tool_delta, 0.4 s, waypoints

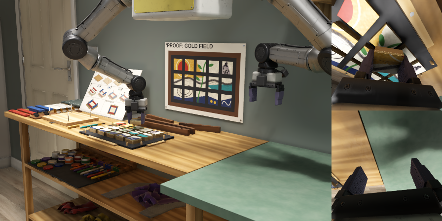R 373 228 1371, 0 100 0, 72 0 -69, 94. L -134 379 1686, 0 100 0, 99 0 -14, 49. Base. Camera 446, 0 19 98, 100 0 0

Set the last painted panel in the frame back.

R500500500 L538383503501500556490 B500500500
